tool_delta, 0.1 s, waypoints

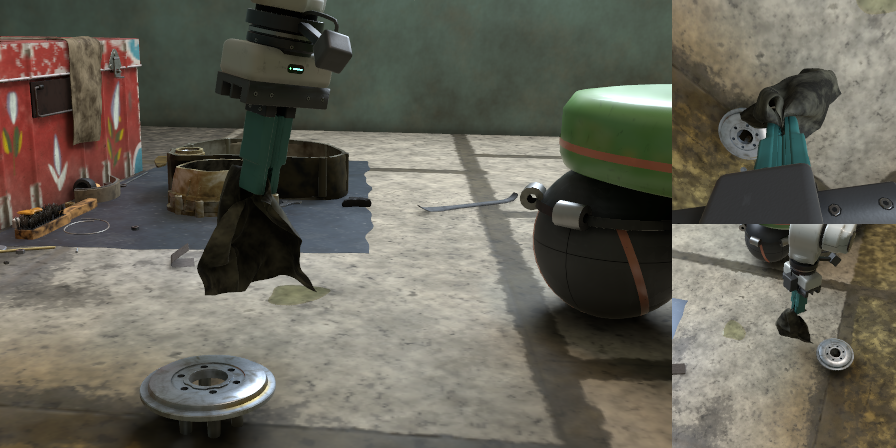R -71 142 720, -17 98 1, 72 12 68, 4. Camera 326, 0 25 97, 100 -1 0

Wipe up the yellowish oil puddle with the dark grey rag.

R501507501499501493498
